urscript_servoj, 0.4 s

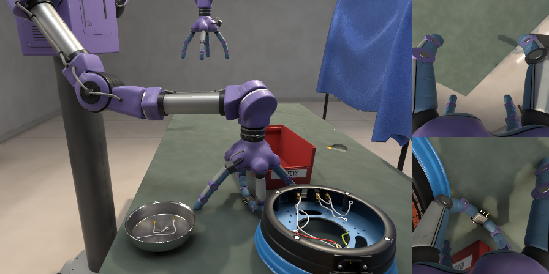R joints 33 11 60 46 -114 -77, 664 -380 751, 0 -2 -100, -32 95 -2, 23, tips 0 -21 162, 137 0 165, 0 22 162, -138 0 164. L joints -11 129 122 -81 71 -81, 444 406 1091, 0 0 -100, 0 -100 0, 195, tips 0 110 179, 110 0 179, 0 -110 179, -110 0 179. Camera 632 -1030 1152, -12 94 -32, 99 13 0
servoj([0.5721, 0.1950, 1.0487, 0.7967, -1.9842, -1.3384]) # right
rq_move(225) # right
set_thumb([0.000, -0.021, 0.162]) # right
set_index([0.137, 0.000, 0.165]) # right
set_middle([0.000, 0.022, 0.162]) # right
set_ring([-0.138, 0.000, 0.164]) # right
servoj([-0.2005, 2.2565, 2.1281, -1.4051, 1.2351, -1.4209]) # left
rq_move(0) # left
set_thumb([0.000, 0.110, 0.179]) # left
set_index([0.110, 0.000, 0.179]) # left
set_middle([0.000, -0.110, 0.179]) # left
set_ring([-0.110, 0.000, 0.179]) # left

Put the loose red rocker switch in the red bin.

servoj([0.5700, 0.1979, 1.0736, 0.8187, -2.0200, -1.3172]) # right
rq_move(244) # right
set_thumb([0.000, -0.019, 0.161]) # right
set_index([0.132, 0.000, 0.169]) # right
set_middle([0.000, 0.019, 0.160]) # right
set_ring([-0.127, 0.000, 0.171]) # right
servoj([-0.2000, 2.2557, 2.1284, -1.4060, 1.2358, -1.4207]) # left
